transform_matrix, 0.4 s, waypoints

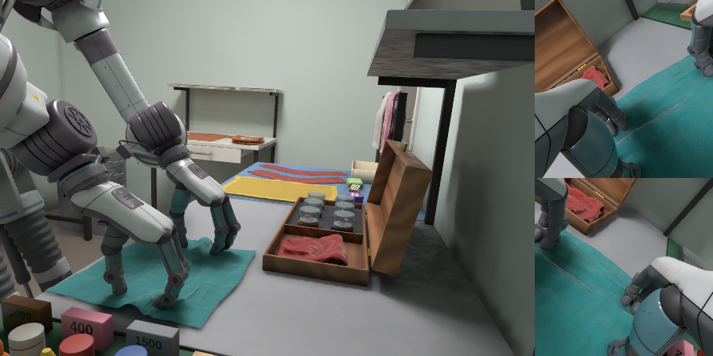R 452 -340 800, -1 1 -100, 99 -14 -1, 55, tips 22 21 153, 29 100 155, 6 94 154. L 498 -154 800, -1 -1 -100, -97 23 0, 53, tips 22 -20 153, 30 -93 155, 6 -94 154. Camera 648 -844 1096, -3 98 -22, 100 5 6
right matrix: 0.137 0.991 -0.005 0.452 0.991 -0.137 0.009 -0.340 0.008 -0.006 -1.000 0.800; gripper: 0.055; thumb: 0.022 0.021 0.153; index: 0.029 0.100 0.155; middle: 0.006 0.094 0.154
left matrix: -0.234 -0.972 -0.006 0.498 -0.972 0.234 -0.013 -0.154 0.014 0.003 -1.000 0.800; gripper: 0.053; thumb: 0.022 -0.020 0.153; index: 0.030 -0.093 0.155; middle: 0.006 -0.094 0.154

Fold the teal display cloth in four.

right matrix: 0.136 0.991 -0.016 0.451 0.991 -0.136 0.008 -0.340 0.005 -0.017 -1.000 0.798; gripper: 0.044; thumb: 0.022 0.027 0.153; index: 0.030 0.094 0.155; middle: 0.006 0.087 0.154
left matrix: -0.234 -0.972 -0.012 0.498 -0.972 0.234 -0.010 -0.154 0.013 0.009 -1.000 0.798; gripper: 0.039; thumb: 0.022 -0.027 0.153; index: 0.030 -0.086 0.155; middle: 0.006 -0.087 0.155
